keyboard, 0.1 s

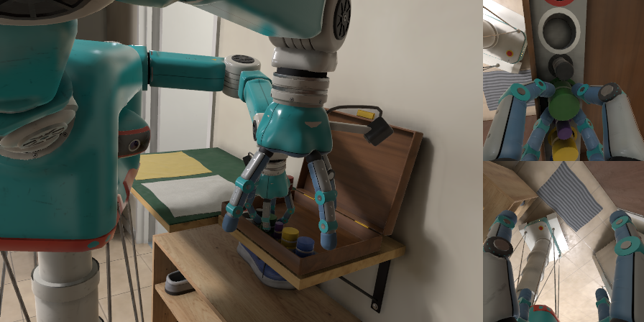R 65 188 438, -1 100 -1, -84 -1 -54, 126, tips 0 -73 123, 72 0 123, 0 72 123, -72 0 123. L 91 376 828, 8 98 18, 22 -20 96, 31, tips 0 22 123, 22 0 122, 0 -22 123, -21 0 123. Base. Camera 427, 2 29 96, 100 -8 0

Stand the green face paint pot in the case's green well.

L> z4 thumb 0 2 0 index 2 0 0 middle 0 -2 0 ring -2 0 0
